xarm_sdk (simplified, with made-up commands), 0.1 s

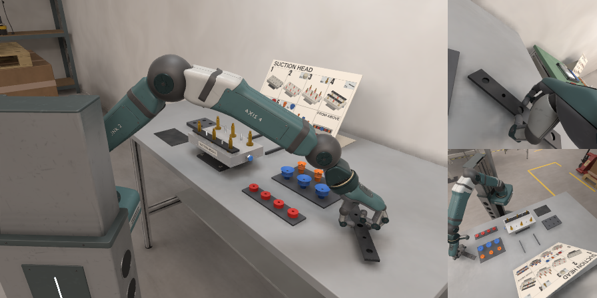R -20 -682 8, 0 0 -100, -14 -99 0, 15, tips 18 26 107, 17 66 108, 6 45 63. Base. Camera -639 -385 511, 90 4 -43, 4 -100 -1
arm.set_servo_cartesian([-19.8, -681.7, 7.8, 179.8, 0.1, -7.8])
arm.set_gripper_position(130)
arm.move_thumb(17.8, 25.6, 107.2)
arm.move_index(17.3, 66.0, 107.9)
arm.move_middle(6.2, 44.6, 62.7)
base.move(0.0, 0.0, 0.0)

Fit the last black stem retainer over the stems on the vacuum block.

arm.set_servo_cartesian([-19.8, -681.8, 30.7, 179.8, 0.1, -7.9])
arm.set_gripper_position(0)
arm.move_thumb(18.7, 40.0, 101.1)
arm.move_index(20.1, 52.0, 101.2)
arm.move_middle(6.2, 44.8, 62.6)
base.move(0.2, -0.1, 0.0)
